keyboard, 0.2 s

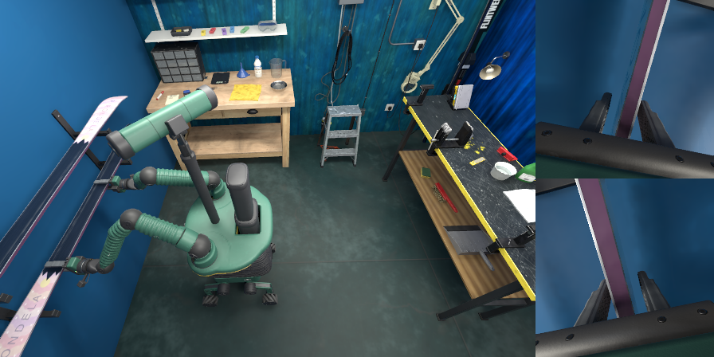R -1088 1121 924, -100 0 1, 0 100 0, 42. L -1090 1121 424, -100 -1 1, 1 -100 0, 42. Base. Camera 1176, -4 77 64, 100 5 0

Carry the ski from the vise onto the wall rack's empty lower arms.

R> d30 s1 L> d29
